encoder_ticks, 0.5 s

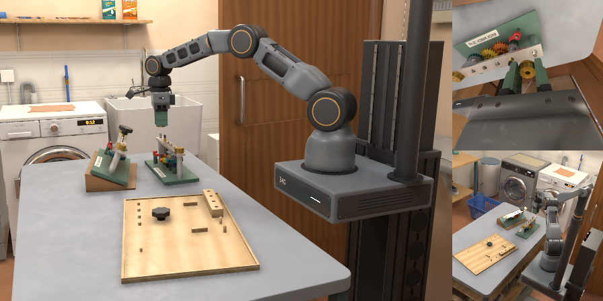R joints 52 49 61 0 71 -43, 424 -461 155, 0 0 -100, -15 -99 0, 26. Torso joints 537. Base. Camera 804 1060 439, -36 -90 -24, -93 38 0
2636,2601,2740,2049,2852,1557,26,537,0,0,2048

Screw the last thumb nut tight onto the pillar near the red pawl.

2649,2643,2709,2049,2838,1529,1,537,0,0,2048
